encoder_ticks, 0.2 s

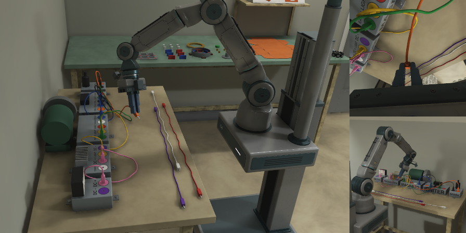R joints 10 30 0 96 26 66 25, 563 -3 943, -7 42 -91, -76 -61 -23, 11. Torso joints 458. Base. Camera 715 1209 1580, -22 -85 -48, -97 22 5
2167,2387,2047,3140,2344,2796,2329,11,458,0,0,2048

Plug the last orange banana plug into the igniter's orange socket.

2171,2351,2039,3130,2298,2767,2272,0,458,0,0,2048
